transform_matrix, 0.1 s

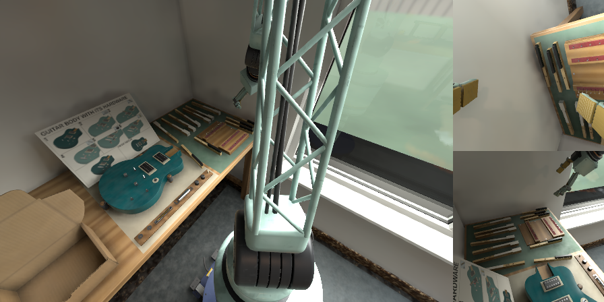R 411 -606 1124, 30 -56 -77, 47 79 -40, 176. Base. Camera 28 145 1577, 42 -56 -72, -80 -60 0
matrix: -0.832 0.465 0.301 0.411 0.239 0.792 -0.563 -0.606 -0.500 -0.396 -0.770 1.124; gripper: 0.176
base: 0.000 0.000 0.000

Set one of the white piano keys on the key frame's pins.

gripper: 0.136
